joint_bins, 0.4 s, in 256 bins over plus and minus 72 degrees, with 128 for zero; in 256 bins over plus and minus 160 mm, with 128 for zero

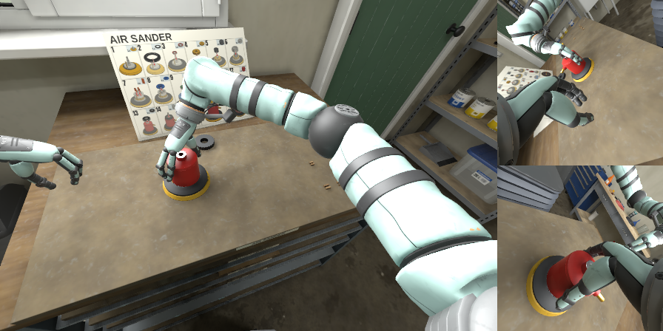R joints 93 35 -66 63 151 -100 -48, 558 -31 87, 0 1 -100, -55 84 1, 81, tips 13 -11 103, 20 88 105, 5 87 105. L joints 71 66 -43 93 133 -87 -16, 548 200 121, 0 0 -100, -17 98 0, 24, tips 13 -21 105, 20 -58 105, 6 -57 105. Torso joints 164. Base. Head -21 36. Camera 195 -31 475, 60 -29 -74, -35 -93 8

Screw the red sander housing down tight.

128 128 128 128 128 128 128 55 130 165 127 127 109 130 128 109 127 128 128 128 128 128 128 128 74 128 128 128 128 128 128 128 128 128 128 128 128 128 128 128
